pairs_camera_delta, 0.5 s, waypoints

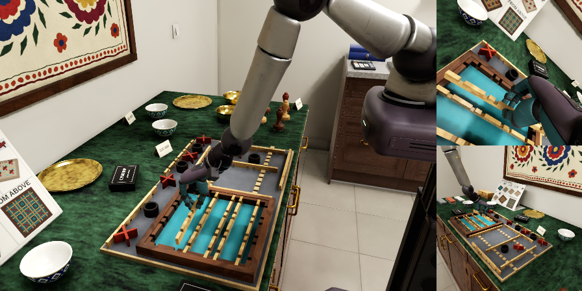R -65 162 913, 2 88 48, -95 -13 27, 3, tips 14 37 124, 24 55 125, 5 56 125, -10 42 56, -22 42 51. Base. Camera 643, -1 -89 -46

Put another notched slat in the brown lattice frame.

position x=-1 y=+9 z=+2 rotation rx=+0.0 ry=+0.3 rz=+0.1 grip=-3 thumb thumb_x=+1 thumb_y=+16 thumb_z=-6 index index_x=-3 index_y=-8 index_z=-3 middle middle_x=+0 middle_y=-8 middle_z=-4 ring ring_x=+1 ring_y=+0 ring_z=+1 little little_x=+1 little_y=-1 little_z=+1 | base forward=+0 left=+1 turn_left=+0.0
